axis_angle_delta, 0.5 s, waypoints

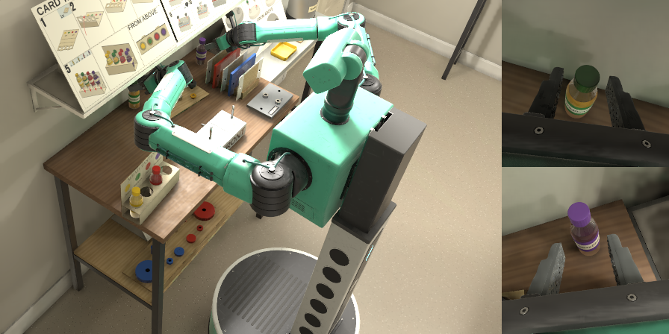R 754 -414 121, 76 -7 -65, -9 -100 0, 46. L 807 -41 110, 80 16 -57, 19 -98 0, 46. Base. Camera -318 1137 1459, 32 -61 -73, -81 -57 13

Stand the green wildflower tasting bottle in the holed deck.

right position: 0.0 0.0 0.1
left position: 0.5 0.1 -0.1; rotation: -0.64 -0.72 -0.26 0.5; gripper: 0.6
base: 0.0 0.0 0.0
